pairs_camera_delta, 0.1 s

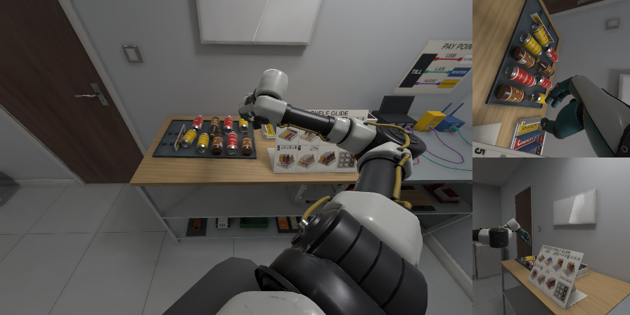R 73 -160 645, 37 22 90, -87 -26 42, 27, tips 15 26 124, 24 68 125, 6 68 126, -10 40 66, -21 39 60. Base. Head -40 43. Camera 603, 2 -71 -70

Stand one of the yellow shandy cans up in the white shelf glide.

position x=+17 y=+6 z=+15 rotation rx=+0.1 ry=+4.1 rz=+0.8 grip=+1 thumb thumb_x=+0 thumb_y=+0 thumb_z=+0 index index_x=+0 index_y=+1 index_z=+0 ring ring_x=+0 ring_y=+0 ring_z=+0 little little_x=+0 little_y=+0 little_z=-1 | base forward=+0 left=+0 turn_left=+0.0 | head pan=+0.1 tilt=+0.0
